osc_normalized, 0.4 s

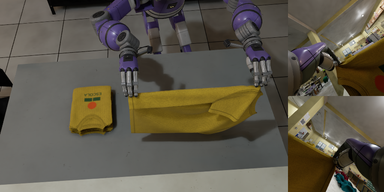R 778 -387 401, 80 -18 -57, 56 -12 82, 0, tips 15 46 121, 21 59 126, 4 56 125, -12 50 122. L 867 23 402, 80 -18 -57, -56 12 -82, 0, tips 14 -51 120, 21 -54 125, 3 -53 124, -12 -49 122. Base. Camera 1371 -465 1237, -56 10 -82, 26 96 -6

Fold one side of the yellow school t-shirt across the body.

[0.049, 0.102, 0.002, 0.003, 0.019, 0.077, 1.00, 0.000, 0.000, 0.000, 0.000, 0.000, 0.000, 0.000, 0.000, 0.000, 0.000, 0.000, 0.000, -0.065, 0.118, -0.001, 0.005, 0.026, 0.083, 0.99, 0.000, 0.000, 0.000, 0.000, 0.000, 0.000, 0.000, 0.000, 0.000, 0.000, 0.000, 0.000, 0.000, 0.000, 0.000]
